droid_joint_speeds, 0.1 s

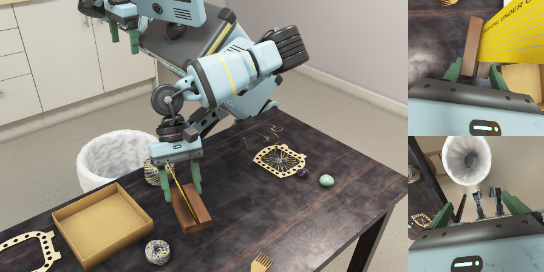R joints 166 -3 -69 72 -61 115 -92, 428 62 258, 0 0 -100, 0 -100 0, 110. L joints 20 130 16 99 95 -77 98, 559 532 81, 16 47 -87, 95 -31 1, 59. Torso joints 141. Camera 891 1022 644, -51 -64 -57, -78 62 0

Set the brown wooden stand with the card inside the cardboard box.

[0.00, 0.00, 0.00, 0.00, 0.00, 0.00, 0.00, 0.00, 0.02, -0.05, 0.17, -0.06, 0.02, 0.16, -0.71, 0.54, 0.000]
